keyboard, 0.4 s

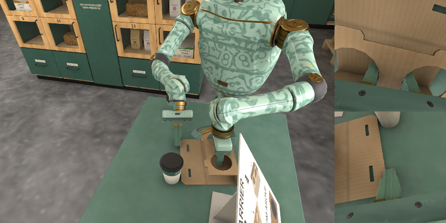R 18 650 613, -2 74 -67, -100 -1 2, 0. L 156 651 539, 1 100 0, 1 0 100, 34. Base. Camera 666, -2 63 78, 100 3 0

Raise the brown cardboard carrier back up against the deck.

R> d7 r29 L> x14
